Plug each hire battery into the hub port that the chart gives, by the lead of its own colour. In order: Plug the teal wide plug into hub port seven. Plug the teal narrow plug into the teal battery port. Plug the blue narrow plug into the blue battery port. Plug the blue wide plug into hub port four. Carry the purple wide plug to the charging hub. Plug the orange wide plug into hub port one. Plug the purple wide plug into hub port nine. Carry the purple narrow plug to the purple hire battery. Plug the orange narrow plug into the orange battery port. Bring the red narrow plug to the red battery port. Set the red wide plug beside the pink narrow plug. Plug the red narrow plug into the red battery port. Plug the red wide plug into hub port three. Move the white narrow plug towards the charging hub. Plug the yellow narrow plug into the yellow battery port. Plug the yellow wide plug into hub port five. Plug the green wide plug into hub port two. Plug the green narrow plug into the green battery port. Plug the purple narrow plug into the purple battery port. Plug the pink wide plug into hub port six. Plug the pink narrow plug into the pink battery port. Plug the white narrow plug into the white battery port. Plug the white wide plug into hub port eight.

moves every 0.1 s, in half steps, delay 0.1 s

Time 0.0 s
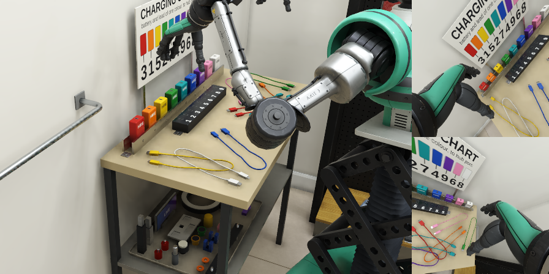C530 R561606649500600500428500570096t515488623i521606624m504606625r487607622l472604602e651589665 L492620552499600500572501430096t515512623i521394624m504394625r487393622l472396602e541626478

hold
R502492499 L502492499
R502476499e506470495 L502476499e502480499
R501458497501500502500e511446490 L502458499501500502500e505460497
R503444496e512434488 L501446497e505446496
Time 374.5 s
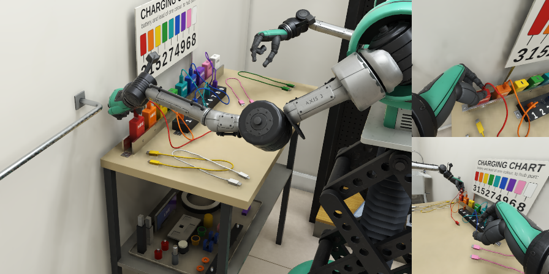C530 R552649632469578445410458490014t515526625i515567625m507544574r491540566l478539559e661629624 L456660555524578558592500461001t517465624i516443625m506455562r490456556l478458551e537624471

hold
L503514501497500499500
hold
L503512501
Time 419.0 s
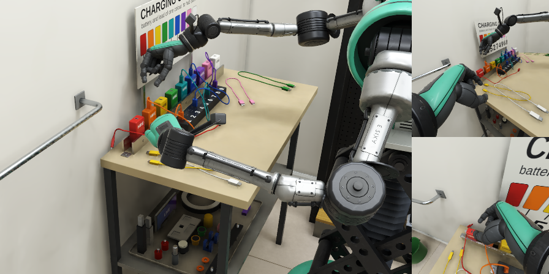C530 R469641565471578445408492537012t515528625i515565625m506544574r490540566l479539560e586613608 L490648495517578560553544427014t515473625i515432626m507457574r490459566l479461560e571628419

R597516472502490505500
R604522467502490505500
R603522466502490505500
R601524466502490505500
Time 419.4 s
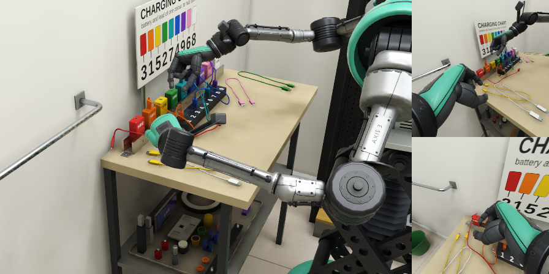C530 R491643559470578446406486531012t515528625i515565625m506544574r490540566l479539560e600620618 L490648495518578560553544427014t515473625i515432626m507457574r490459566l479461560e571628419

R596522469502490505500
R576518475502492505500
R551512482502494504500
R526508491
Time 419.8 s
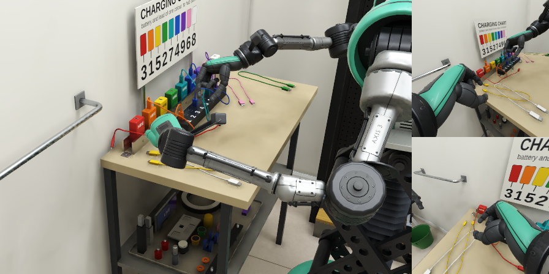C530 R509647554470578446405481526012t515528625i515565625m506544574r490540566l479539560e614626622 L490648495517578560553544427014t515473625i515432626m507457574r490459566l479461560e571628419

hold
hold
hold
hold
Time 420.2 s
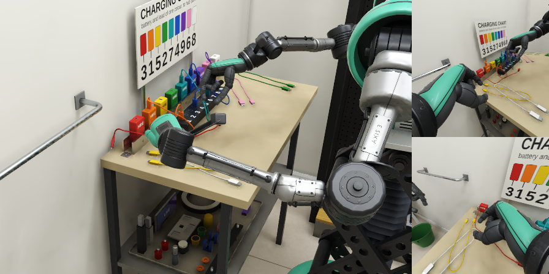C530 R511647553470578445405481525012t515528625i515565625m506544574r490540566l479539560e617627623 L490648495517578560553544427014t515473625i515432626m507457574r490459566l479461560e571628419

R495500498504496500500
R489502496509492500500e479484503
R482502493517486499500
R476504491523480497500
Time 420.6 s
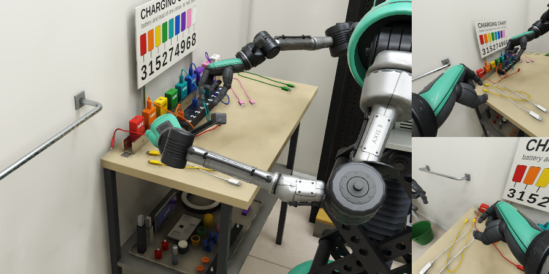C530 R509648553473581448404480520012t515528625i515565625m506544574r490540566l479539560e615626623 L490648495517578560553544427014t515473625i515432626m507457574r490459566l479461560e571628419

R473506488527478497500
R472506486530476498500
R470506487530476498500
R470506487530476498500
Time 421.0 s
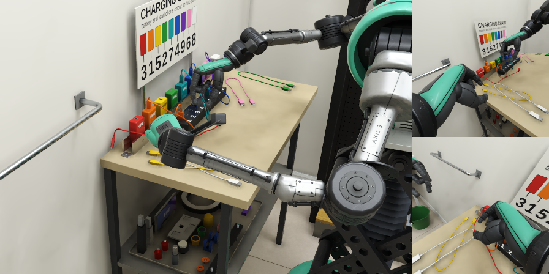C530 R504649550482590461402480500012t515528625i515565625m506544574r490540566l479539560e605620622 L490648495517578560553544427014t515473625i515432626m507457574r490459566l479461560e571628419

R472506486530476498500
R472506486530476498500
R470506487528476499500
R470506487528476499500
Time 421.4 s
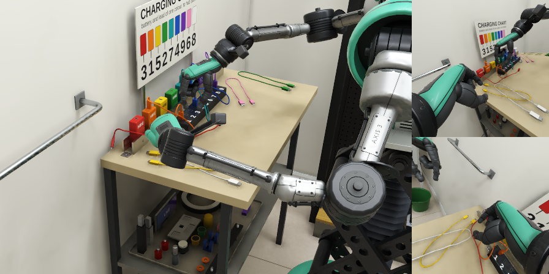C530 R498651548489597477403484481012t515528625i515565625m506544574r490540566l479539560e594613617 L490648495517578560553544427014t515473625i515432626m507457574r490459566l479461560e571628419

R472506486530476500500
R472506486530476500500
R473508488528476499500
R471510489529476500500
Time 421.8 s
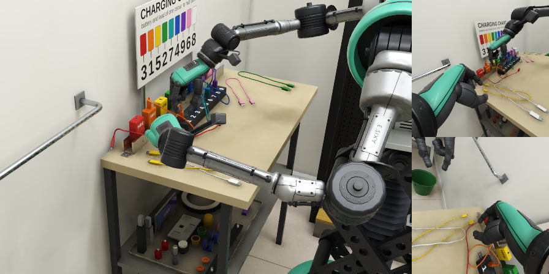C530 R491653546492600499409492459012t515528625i515565625m506544574r490540566l479539560e585608610 L490648495517578560553544427014t515473625i515432626m507457574r490459566l479461560e571628419

R468512492527474506500
R463512496524474509500
R462516504519472513500
R460518504518470516500
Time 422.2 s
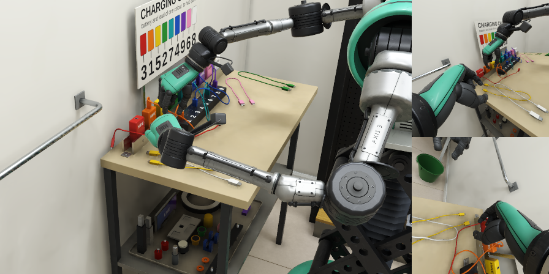C530 R485656545489598514417498444012t515528625i515565625m506544574r490540566l479539560e579604601 L490648495517578560553544427014t515473625i515432626m507457574r490459566l479461560e571628419

R459520507516470517500
R459520507517472519500
R462522508516472517500
R466524506515474515500
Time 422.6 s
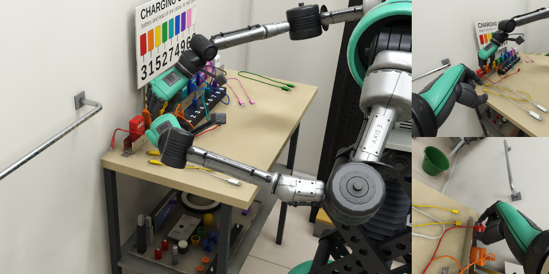C530 R475660547471593523433498425012t515528625i515565625m506544574r490540566l479539560e576605596 L490648495517578560553544427014t515473625i515432626m507457574r490459566l479461560e571628419

R474528505512480512500
R482532504508488508500
R492528501504494505500
R498520501
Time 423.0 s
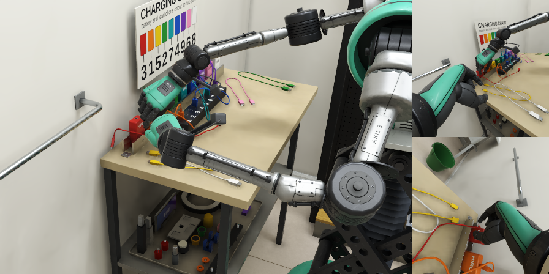C530 R469666548462589526444500417012t515528625i515565625m506544574r490540566l479539560e575607589 L490648495517578560553544427014t515473625i515432626m507457574r490459566l479461560e571628419

R501512502
R500504500
hold
hold
hold
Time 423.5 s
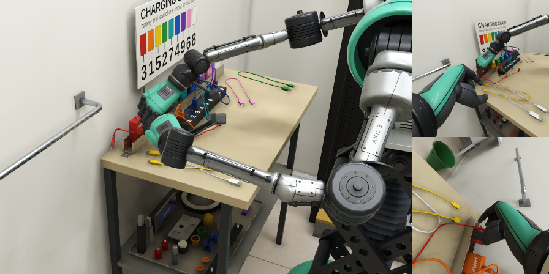C530 R469668548461589526444500417012t515528625i515565625m506544574r490540566l479539560e575608588 L490648495517578560553544427014t515473625i515432626m507457574r490459566l479461560e571628419

R501504502
R501512502
R500522500
R500526500
R499524498
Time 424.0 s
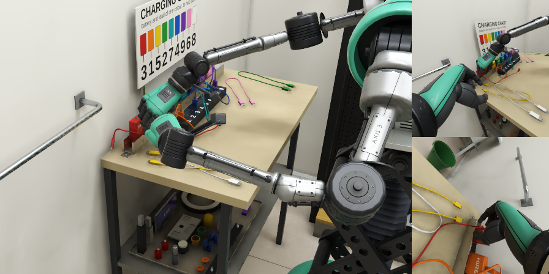C530 R469671549461589526444500417012t515528625i515565625m506544574r490540566l479539560e575609587 L490648495517578560553544427014t515473625i515432626m507457574r490459566l479461560e571628419

R500520500
R500514500
R500510500
hold
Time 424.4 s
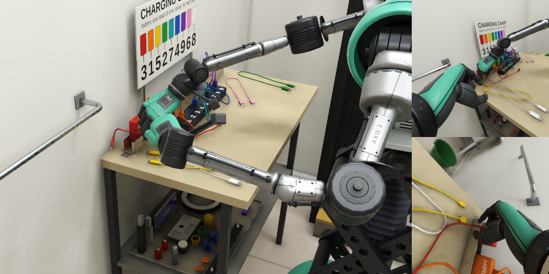C530 R469676548461589526444500417012t515528625i515565625m506544574r490540566l479539560e576611584 L490648495517578560553544427014t515473625i515432626m507457574r490459566l479461560e571628419

hold
hold
hold
Rt500504500i500497500
Rt500506500i500495500
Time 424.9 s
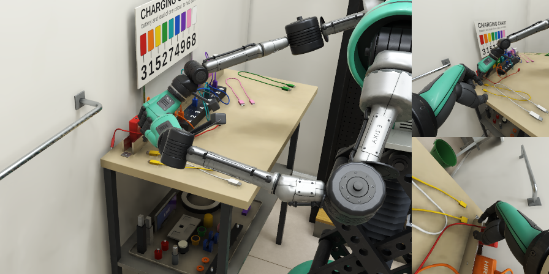C530 R469676548461589526444500417012t515528625i515565625m506544574r490540566l479539560e576611584 L490648495517578560553544427014t515473625i515432626m507457574r490459566l479461560e571628419

Rt500506500i500495500
Rt500505500i501494500
Rt500505500i501494500
Rt500505500i501494500
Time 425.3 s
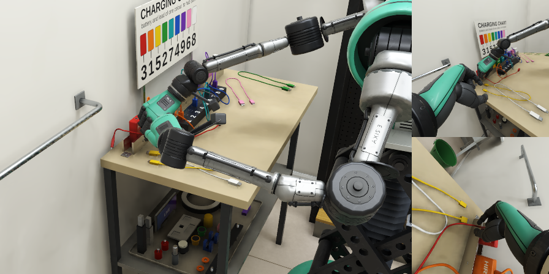C530 R469676548461589526444500417001t515535625i516559626m506544574r490540566l479539560e576611584 L490648495517578560553544427014t515473625i515432626m507457574r490459566l479461560e571628419

Rt500505500i501494500
Rt500505500i501494500
Rt500507499i501493498
Rt500508499i501493498
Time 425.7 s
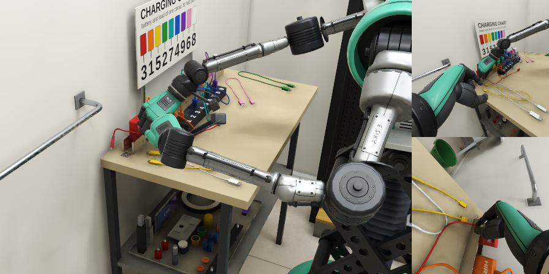C530 R469676548461589526444500417000t515538625i517553626m506544574r490540566l479539560e576611584 L490648495517578560553544427014t515473625i515432626m507457574r490459566l479461560e571628419

Rt500506498
Rt500512495i501489496m500500499r500500498l500501498
Rt501518493i503482493m500500497r500500497l501500497
Rt502521492i504481492r500500497l501500497
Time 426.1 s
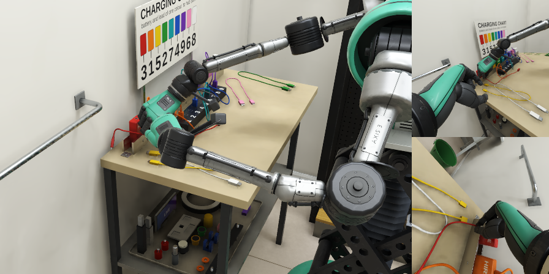C530 R469676548461589526444500417000t515539625i517550625m506544573r490540565l479539559e576611584 L490648495517578560553544427014t515473625i515432626m507457574r490459566l479461560e571628419

Rt501522492i503482492m500500497r500500497l501500497
Rm500500497r500500497
Rm500500497r500500497l500500498
Rm500500497r500500497l500500498
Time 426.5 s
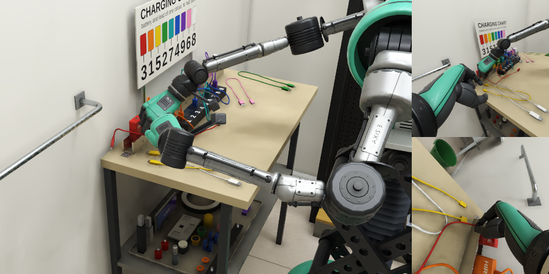C530 R469676548461589526444500417000t516540625i518550625m506544569r490540561l479539556e576611584 L490648495517578560553544427014t515473625i515432626m507457574r490459566l479461560e571628419

Rm500500497l500500498
R500498500m501500497r500501497l500501498
R502492499m501500497l500501498e499490507
R501484497
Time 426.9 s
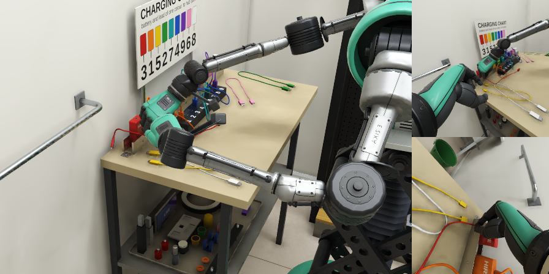C530 R469676548461589526444500417000t516540625i518550625m506544566r490540558l479540553e576611584 L490648495517578560553544427014t515473625i515432626m507457574r490459566l479461560e571628419

R500472496m500501498r500501499l500501499
R503464492l500501499
R503456492r499501499
R506452493500502500500r499501499l500501499
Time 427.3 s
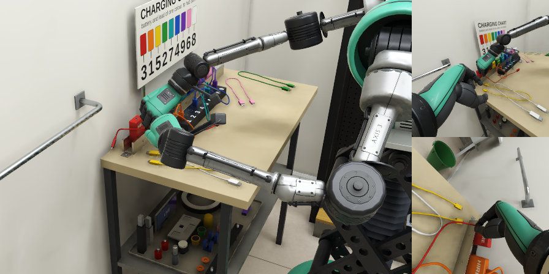C530 R469670547461589526444500417000t516540625i518550625m507545563r490542557l478541551e575608587 L490648495517578560553544427014t515473625i515432626m507457574r490459566l479461560e571628419

R511450491499504498500r500502499
R516450491498506496500
R519450489497506497500r500501500
R524452490497508497500
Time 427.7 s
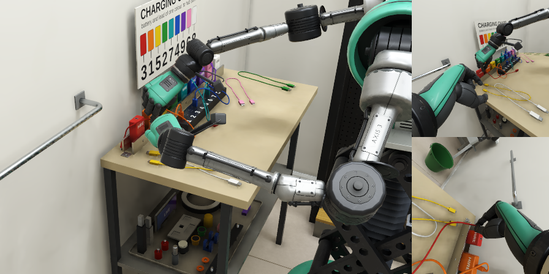C530 R472660545463589526441500419000t516540625i518550625m507545563r490543556l478542551e575604592 L490648495517578560553544427014t515473625i515432626m507457574r490459566l479461560e571628419

R529456492496510495500e504478529
R534462494495514493500
R540470496495516493500
R540478497495518493500
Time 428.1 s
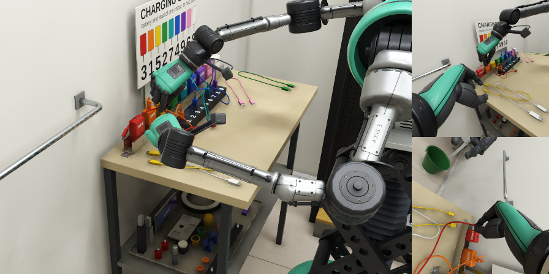C530 R479651543468591526435499424000t516540625i518550625m507545563r490543556l478542551e576600598 L490648495517578560553544427014t515473625i515432626m507457574r490459566l479461560e571628419

R530484500495514493500
R520490500498510495500
R511496500
hold
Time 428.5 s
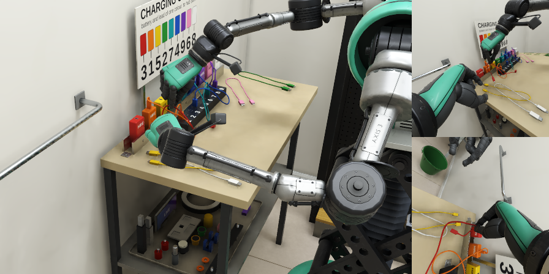C530 R485648543474593526428499431000t516540625i518550625m507545563r490543556l478542551e578600602 L490648495517578560553544427014t515473625i515432626m507457574r490459566l479461560e571628419

hold
hold
hold
hold
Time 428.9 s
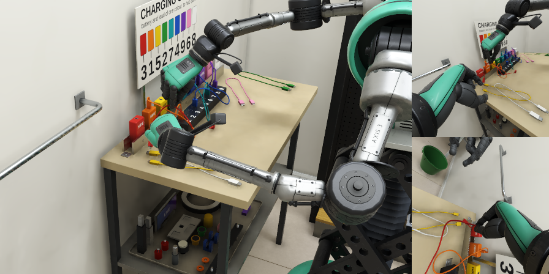C530 R485648543474593526428500431000t516540625i518550625m507545563r490543556l478542551e578599602 L490648495517578560553544427014t515473625i515432626m507457574r490459566l479461560e571628419

hold
hold
hold
hold
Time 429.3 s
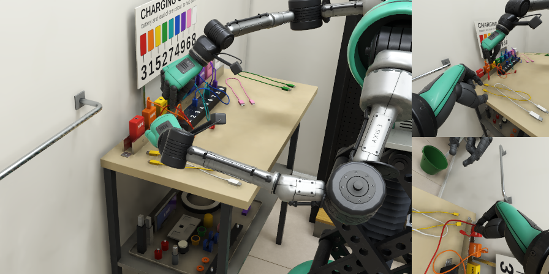C530 R485648543474593526428500431000t516540625i518550625m507545563r490543556l478542551e578599602 L490648495517578560553544427014t515473625i515432626m507457574r490459566l479461560e571628419

hold
hold
hold
hold
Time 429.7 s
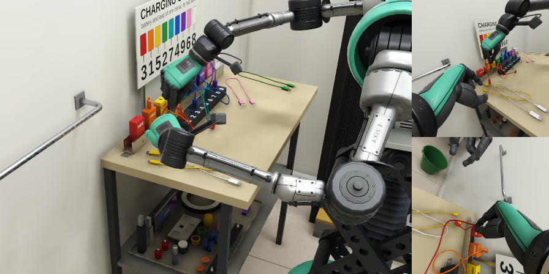C530 R485648543474593526428500431000t516540625i518550625m507545563r490543556l478542551e578599602 L490648495517578560553544427014t515473625i515432626m507457574r490459566l479461560e571628419

hold
hold
hold
hold
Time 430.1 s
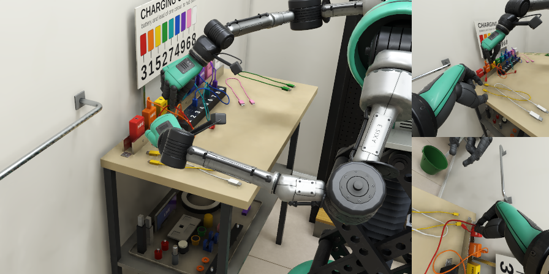C530 R485648543474593526428500431000t516540625i518550625m507545563r490543556l478542551e578599602 L490648495517578560553544427014t515473625i515432626m507457574r490459566l479461560e571628419

hold
hold
hold
hold
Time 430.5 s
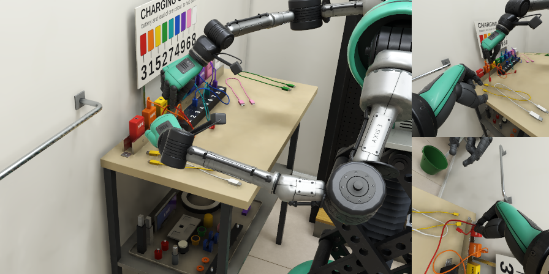C530 R485648543474593526428500431000t516540625i518550625m507545563r490543556l478542551e578599602 L490648495517578560553544427014t515473625i515432626m507457574r490459566l479461560e571628419

hold
hold
hold
hold
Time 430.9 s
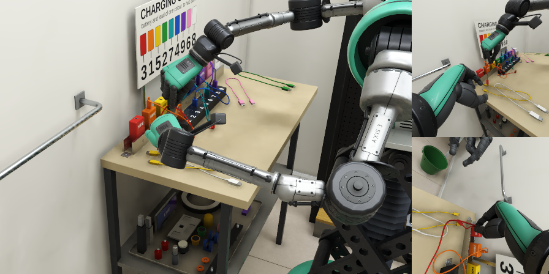C530 R485648543474593526428500431000t516540625i518550625m507545563r490543556l478542551e578599602 L490648495517578560553544427014t515473625i515432626m507457574r490459566l479461560e571628419

hold
hold
hold
hold
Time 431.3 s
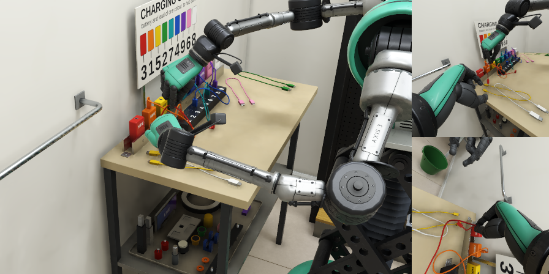C530 R485648543474593526428500431000t516540625i518550625m507545563r490543556l478542551e578599602 L490648495517578560553544427014t515473625i515432626m507457574r490459566l479461560e571628419

hold
hold
hold
hold
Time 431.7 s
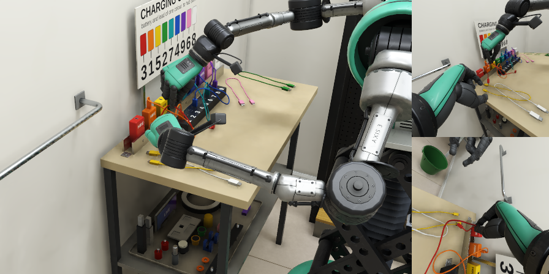C530 R485648543474593526428500431000t516540625i518550625m507545563r490543556l478542551e578599602 L490648495517578560553544427014t515473625i515432626m507457574r490459566l479461560e571628419

hold
hold
hold
hold
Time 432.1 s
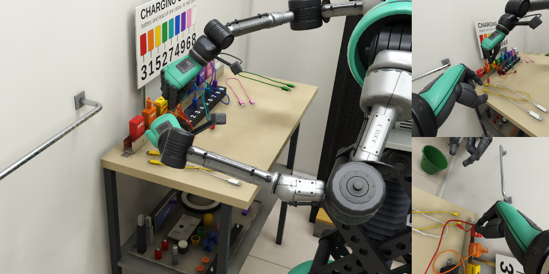C530 R485648543474593526428500431000t516540625i518550625m507545563r490543556l478542551e578599602 L490648495517578560553544427014t515473625i515432626m507457574r490459566l479461560e571628419

R510498502497504499500
R522496506497510497500
R538494512494516496500
R552490514491522495500
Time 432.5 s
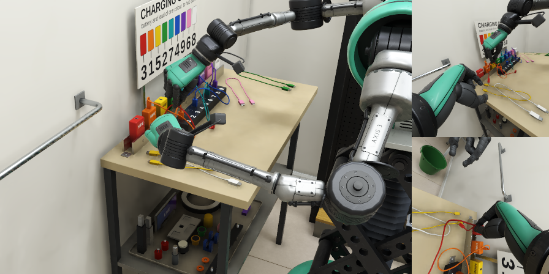C530 R488648544477594526425499434000t516540625i518550625m507545563r490543556l478542551e579600604 L490648495517578560553544427014t515473625i515432626m507457574r490459566l479461560e571628419

R560490517490526493500
R563490518490528493500
R562492521490528491500e526500539
R561492525488530492500
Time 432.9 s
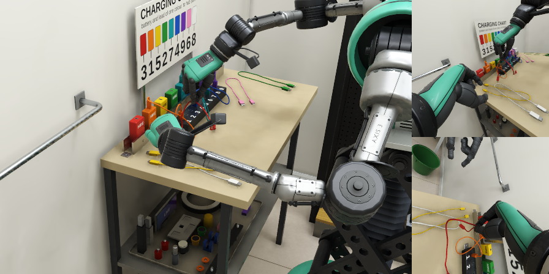C530 R499646547484596523415498447000t516540625i518550625m507545563r490543556l478542551e584601612 L490648495517578560553544427014t515473625i515432626m507457574r490459566l479461560e571628419

R558496533486532493500
R555498539484534494500
R552500545484534494500
R551500545483534496500
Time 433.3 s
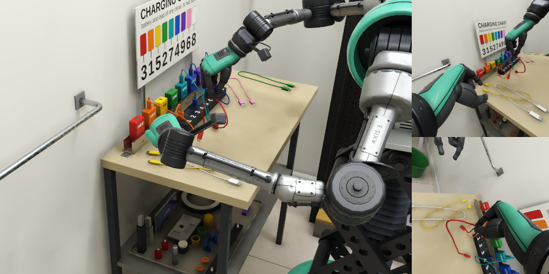C530 R512645553492598515405497469000t516540625i518550625m507545563r490543556l478542551e592603620 L490648495517578560553544427014t515473625i515432626m507457574r490459566l479461560e571628419

R551500545483534496500
R549500546482536495500
R549502546482534495500
R548506544483534496500e556500532
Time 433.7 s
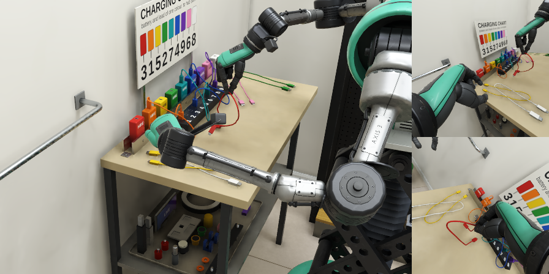C530 R523645563497600504400497494000t516540625i518550625m507545563r490543556l478542551e603606628 L490648495517578560553544427014t515473625i515432626m507457574r490459566l479461560e571628419

R543510542484532498500
R536512543485530500500
R533518540486528502500
R530518539486526504500
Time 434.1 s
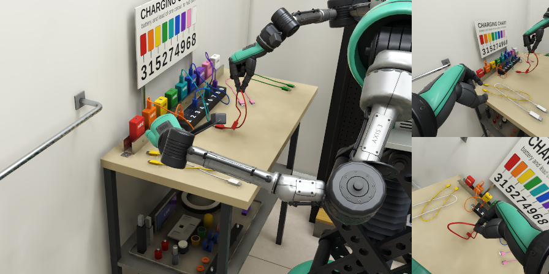C530 R533647573497600491402499520000t516540625i518550625m507545563r490543556l478542551e615606634 L490648495517578560553544427014t515473625i515432626m507457574r490459566l479461560e571628419

R528518538488524503500
R526518534488524503500
R520514526490518502500
R514510516494512501500
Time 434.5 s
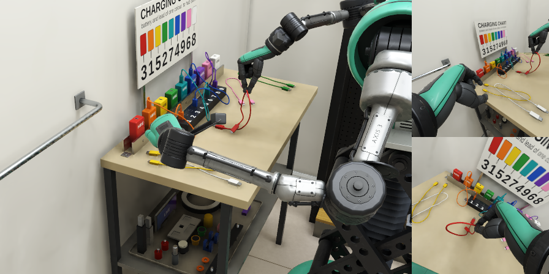C530 R538651580492598483407499538000t516540625i518550625m507545563r490543556l478542551e626607638 L490648495517578560553544427014t515473625i515432626m507457574r490459566l479461560e571628419

R506504508
hold
hold
hold
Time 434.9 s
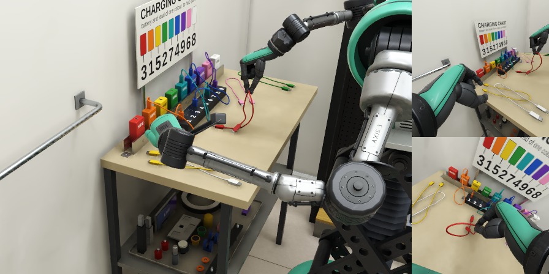C530 R539652581491598481409500541000t516540625i518550625m507545563r490543556l478542551e630607639 L490648495517578560553544427014t515473625i515432626m507457574r490459566l479461560e571628419

hold
hold
hold
hold
R500494509500498500500
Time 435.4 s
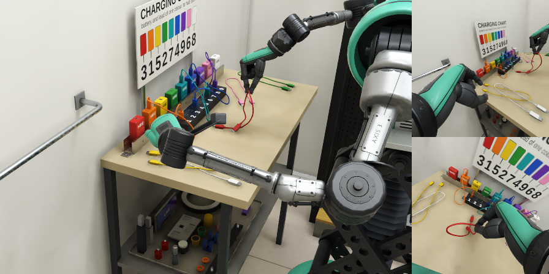C530 R539652581491598481409500541000t516540625i518550625m507545563r490543556l478542551e630607639 L490648495517578560553544427014t515473625i515432626m507457574r490459566l479461560e571628419

R499486518502494499500
R498480531505488498500
R497476538507484497500
R498474545508484499500
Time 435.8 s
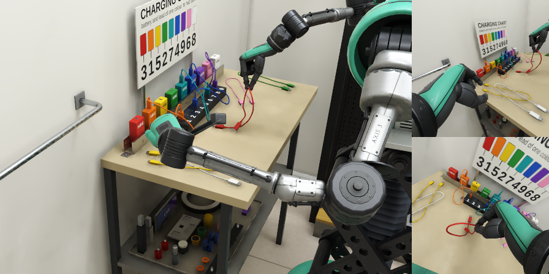C530 R539650585493598483407500536000t516540625i518550625m507545563r490543556l478542551e631604640 L490648495517578560553544427014t515473625i515432626m507457574r490459566l479461560e571628419

R496478545508484499500
R494486546510484498500
R495492548510484498500
R495498548512482497500
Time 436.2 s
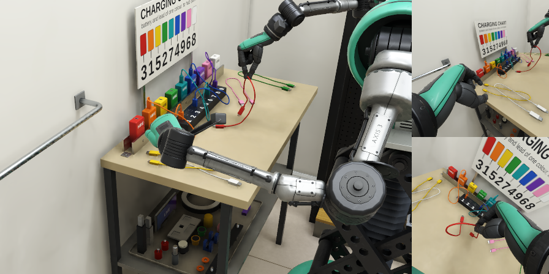C530 R538646595496599488403499525000t516540625i518550625m507545563r490543556l478542551e636600642 L490648495517578560553544427014t515473625i515432626m507457574r490459566l479461560e571628419

R493498549512482497500
R492500547511482500500
R495500544511484500500
R496502530506488499500
